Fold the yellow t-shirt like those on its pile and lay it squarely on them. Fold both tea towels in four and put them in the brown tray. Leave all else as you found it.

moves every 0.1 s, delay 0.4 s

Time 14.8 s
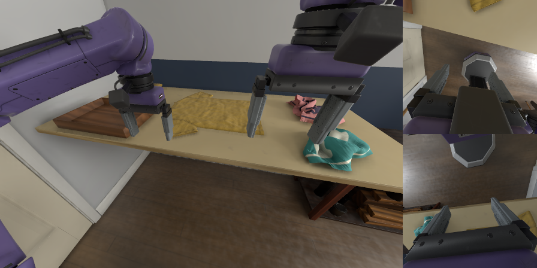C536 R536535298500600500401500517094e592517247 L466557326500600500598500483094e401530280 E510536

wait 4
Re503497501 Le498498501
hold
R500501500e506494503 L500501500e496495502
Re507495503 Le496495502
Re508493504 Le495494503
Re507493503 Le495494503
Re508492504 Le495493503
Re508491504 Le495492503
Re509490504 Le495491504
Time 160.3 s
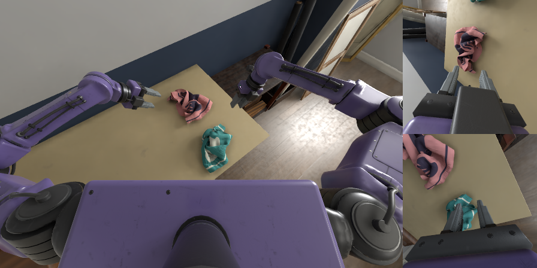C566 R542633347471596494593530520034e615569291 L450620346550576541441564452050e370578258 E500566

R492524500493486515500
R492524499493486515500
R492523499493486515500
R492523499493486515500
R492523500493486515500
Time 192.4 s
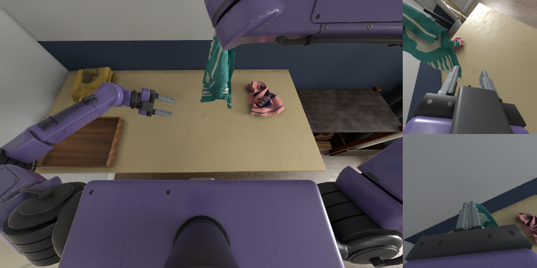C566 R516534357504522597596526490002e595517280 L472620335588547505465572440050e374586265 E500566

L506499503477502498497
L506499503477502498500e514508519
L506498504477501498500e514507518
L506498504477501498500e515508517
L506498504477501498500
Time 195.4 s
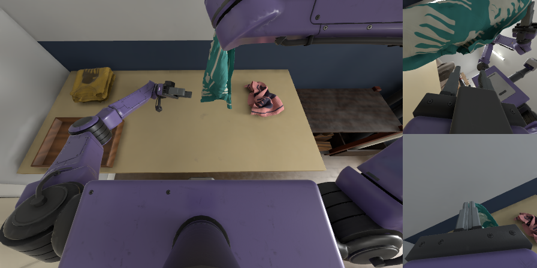C566 R516535357504522597596526490002e595517280 L487614350586465464452420465044e410603298 E500566

hold
L500500501498500499500
L500500500
hold
hold
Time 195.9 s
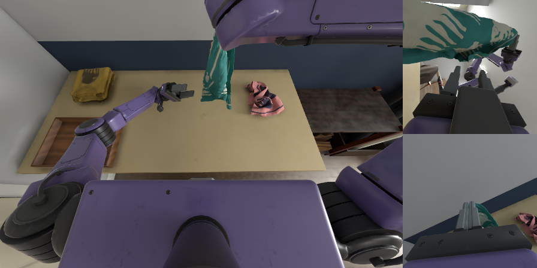C566 R516535357504522597596526490002e595517280 L488613353585454473450414487044e412605297 E500566

hold
L510494497e498501498
L520487494e497500499
L529482491
L530480490500500501503
L530480490
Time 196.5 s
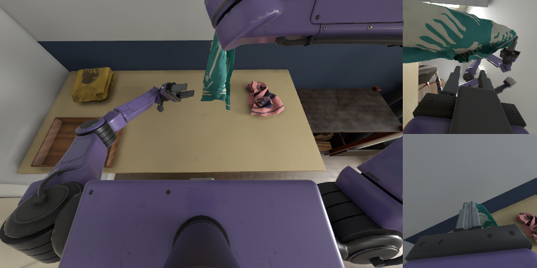C566 R516535357504522597596526490002e595517280 L489612353584453474449415488044e412605297 E500566

L529481491
L524485493
L519490494
L514492496
L512493496
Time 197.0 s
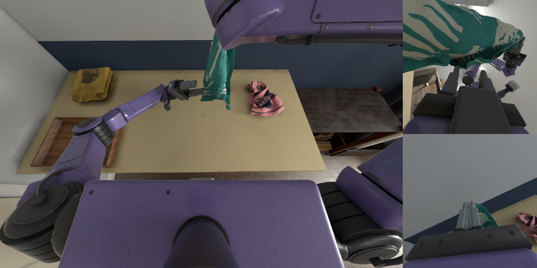C566 R516534357504522597596526490002e595517280 L500605350585454474450414488047e411604297 E500566

L511493496
L511494496
L508495497
hold
hold
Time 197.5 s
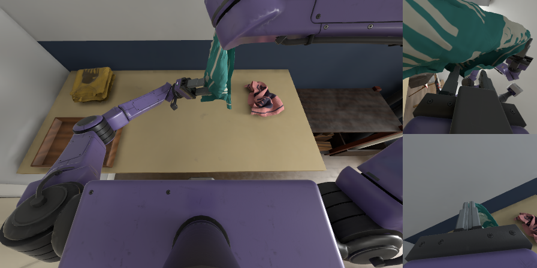C566 R516534357504522597596526490002e595517280 L508600348585454474450414488047e412602299 E500566

L500500500500500500483
hold
hold
hold
L500500500500500500490
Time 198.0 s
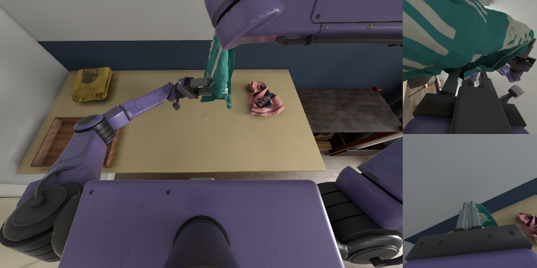C566 R516534357504522597596526490002e595517280 L510599347585454474450414488030e412602299 E500566

L500500500500500500490
L500500500500500500495
hold
hold
hold
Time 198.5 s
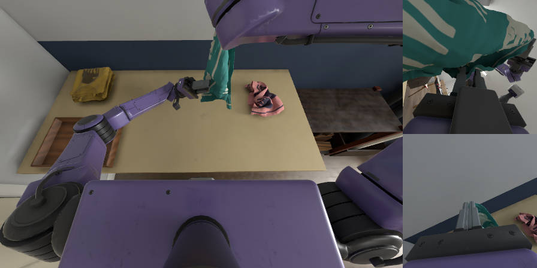C566 R516534357504522597596526490002e595517280 L510599347585454474450414488020e412602299 E500566

L500500499500500500492
L500500499500500500492
L500500500500500500495
hold
hold
hold
